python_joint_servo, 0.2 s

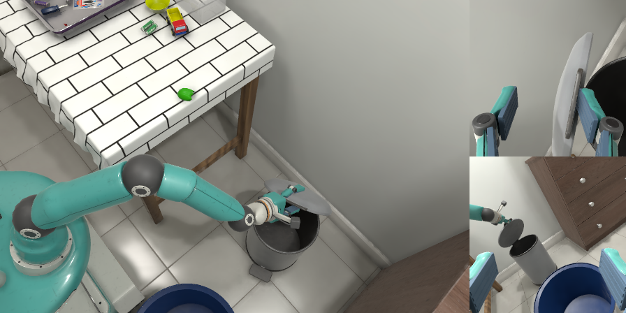R joints 12 26 120 86 65 55, 504 -78 731, 36 93 -7, 83 -36 -42, 96. L joints 48 39 82 60 -37 67, 443 787 588, 19 86 -47, 40 -51 -76, 60. Torso joints 189. Camera 578 347 1600, -32 34 -88, 66 75 5
right.servo_j([0.213, 0.449, 2.094, 1.493, 1.141, 0.958])
right.gripper.move(0.096)
left.servo_j([0.830, 0.673, 1.430, 1.044, -0.638, 1.170])
left.gripper.move(0.060)
torso.move(0.189)

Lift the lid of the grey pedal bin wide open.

left.servo_j([0.898, 0.662, 1.317, 1.142, -0.526, 1.135])
